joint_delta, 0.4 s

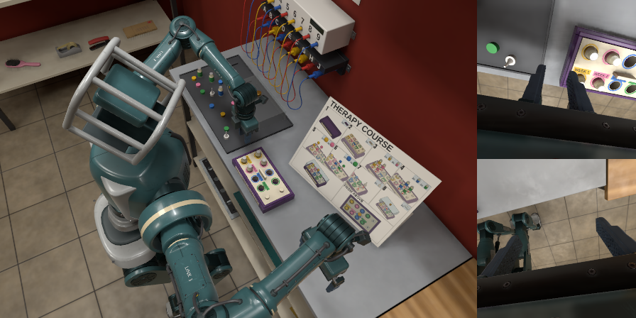R joints 18 117 -8 109 119 -92 13, 321 -453 1048, 0 0 -100, 0 -100 0, 110. L joints 110 30 -110 112 -77 75 -102, 398 87 904, 0 -1 -100, 2 -100 1, 33. Torso joints 320. Base. Camera 20 -622 1937, 25 50 -83, 89 -45 0

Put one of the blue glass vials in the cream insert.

L506646461494477519352500 B500500500
